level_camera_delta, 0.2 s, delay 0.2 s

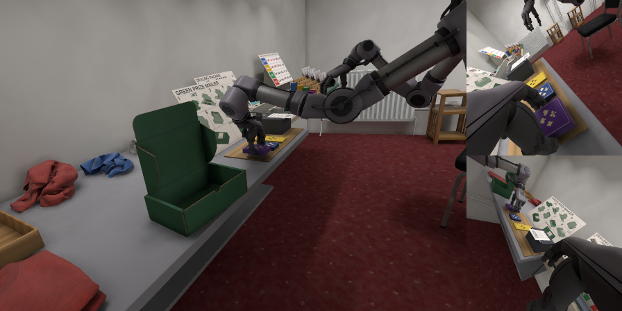R 455 224 1282, -18 98 -2, -98 -18 -12, 72, tips 15 3 124, 24 90 125, 5 91 125, -11 40 66, -27 38 60. L 51 334 921, 1 100 2, -48 3 -88, 55, tips 15 -15 124, 24 -84 125, 5 -84 125, -12 -41 57, -27 -39 53. Base. Camera 1150, -4 36 93, 99 11 0

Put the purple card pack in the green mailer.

R500500500500500500499t500500500i500500500m500500500r500500500l500500499 L500489497500496500485t501487498i500505500m500507499r500500500l500499499 B500500500
